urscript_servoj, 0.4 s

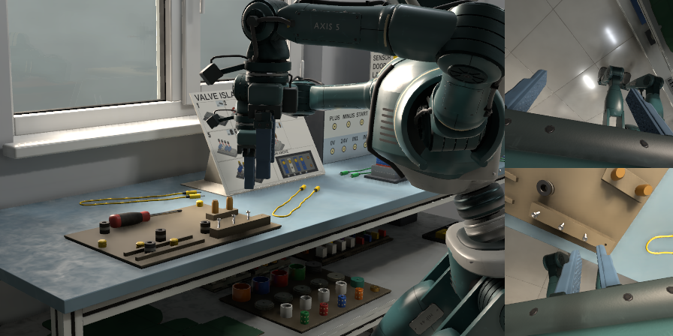R joints 81 37 -77 111 -94 100 73, 411 -124 113, -1 -1 -100, 1 -100 1, 22. L joints -5 116 20 114 119 -92 30, 348 370 259, 0 0 -100, 0 -100 0, 110. Torso joints 301. Base. Camera 287 1441 475, 7 -98 -21, -100 -8 1
servoj([1.4142, 0.6453, -1.3368, 1.9436, -1.6345, 1.7526, 1.2718]) # right
rq_move(204) # right
servoj([-0.0818, 2.0186, 0.3561, 1.9884, 2.0821, -1.6126, 0.5294]) # left
rq_move(0) # left
set_torso([0.301])
set_base([0.000, 0.000, 0.0000])

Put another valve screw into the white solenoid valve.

servoj([1.3601, 0.6402, -1.3720, 1.9337, -1.7033, 1.6929, 1.2334]) # right
set_base([0.000, 0.000, -0.0001])
